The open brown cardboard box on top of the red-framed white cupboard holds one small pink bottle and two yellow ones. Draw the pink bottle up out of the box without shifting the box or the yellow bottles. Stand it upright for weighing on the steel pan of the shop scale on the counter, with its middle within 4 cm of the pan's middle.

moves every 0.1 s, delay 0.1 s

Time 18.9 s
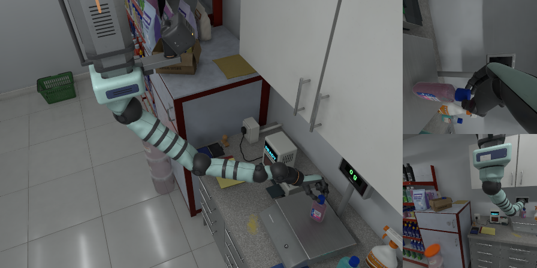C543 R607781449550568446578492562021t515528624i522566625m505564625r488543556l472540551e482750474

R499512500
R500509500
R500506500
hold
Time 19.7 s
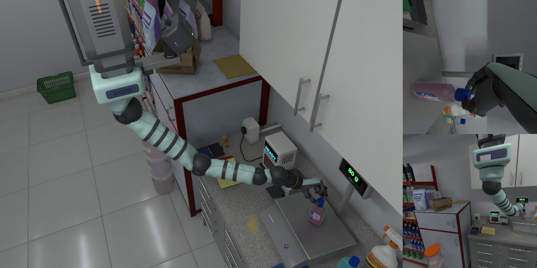C543 R607786449550568446578492562021t515528624i522566625m505564625r488543556l472540551e482750474

Rm500501500
Ri500501500
Rt500500499i500501500m500501500
R500499501t500499500i500501500m500502500
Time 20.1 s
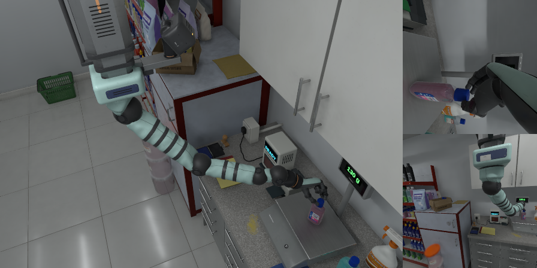C543 R607786449550568446578492562025t515526624i522568625m505565625r488543556l472540551e482750474

R497495504499500500500t500494500i500505500m500506500r500499501l500500501
R492489507498499500500t500492500i501508500m500509500r500499505l500499504
R485483511497499500500t500490500i501511500m500512500r500499505l500499504
R480478514496498500500t500490500i501511500m500512500r500499505l500499504
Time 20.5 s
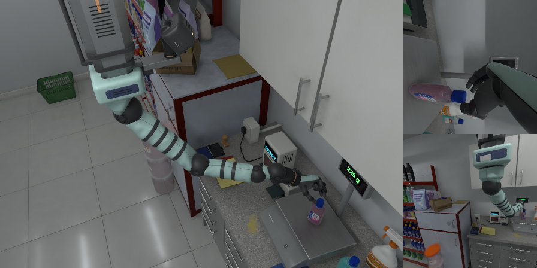C543 R605782451551567445577493563038t515520624i523574625m505572625r488542558l472540553e480752475

R472477518495498499500t500489500i501511500m500512500r500499505l500499504
R467475517494498499500t500489500i501511500m500511500r500499505
R465477517494498499500m500508500r500499504l500499503
R468479515495498499500i500503500l500499502
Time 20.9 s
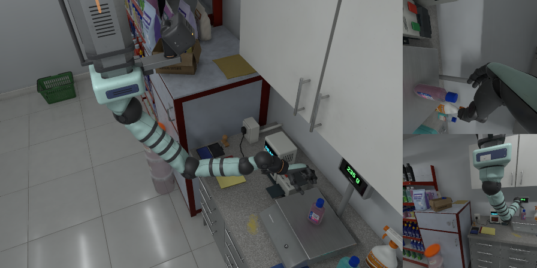C543 R592771458553562442575497566064t515507624i524588626m505586625r489541565l473539558e470762480

R472485513496498500500
R479489508496499500500
R488494504
hold
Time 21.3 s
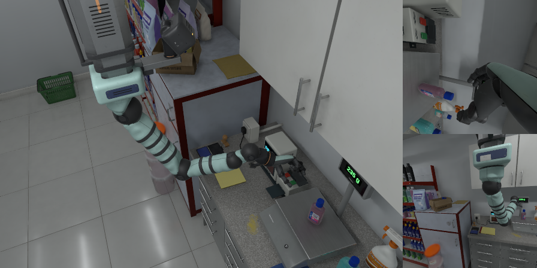C543 R581765463555557440573500568069t515505624i524589625m505589625r489540566l473538560e461768483

hold
hold
hold
hold
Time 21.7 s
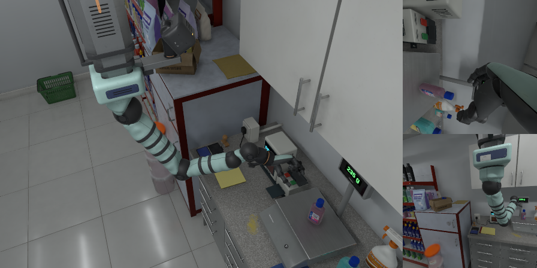C543 R581765463555557440574501568069t515505624i524589625m505589625r489540566l473538560e461768483

hold
hold
hold
hold
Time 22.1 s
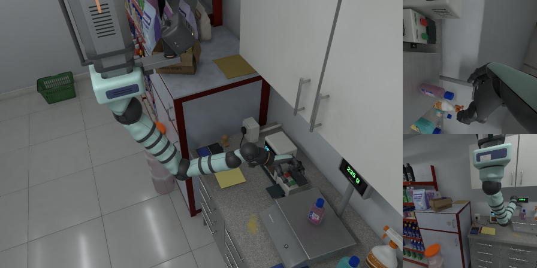C543 R581765463555557440574501568069t515505624i524589625m505589625r489540566l473538560e461768483

done
